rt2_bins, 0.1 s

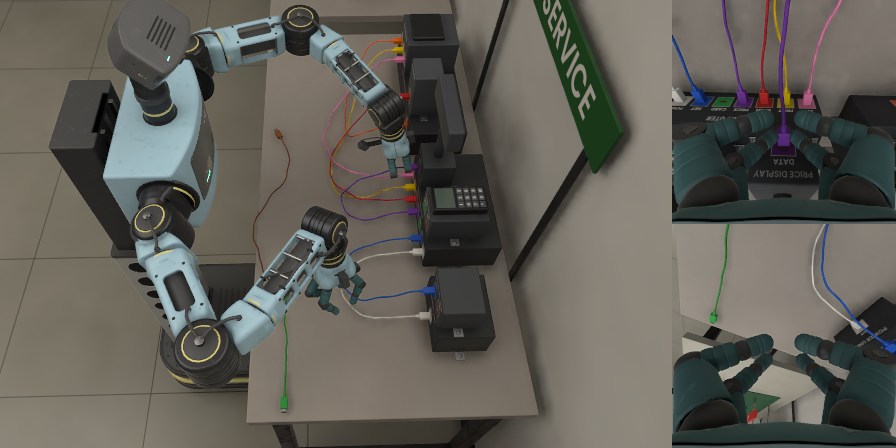R 409 -300 193, 13 -23 -97, 86 50 0, 17, tips 19 -17 109, 19 17 109, -19 22 131, -19 -21 131. L 585 100 134, 27 -1 -96, -1 100 -1, 17, tips 19 17 109, 19 -16 109, -19 -14 129, -19 13 130. Base. Camera 382 -783 1270, 2 53 -85, 100 -3 1

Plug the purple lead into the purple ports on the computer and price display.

0 128 128 128 128 128 128 215 128 128 128 128 128 128 128 128 128 128 128 128 130 128 128 128 128 128 216 128 128 128 128 128 128 128 128 128 128 128 128 128 128 128
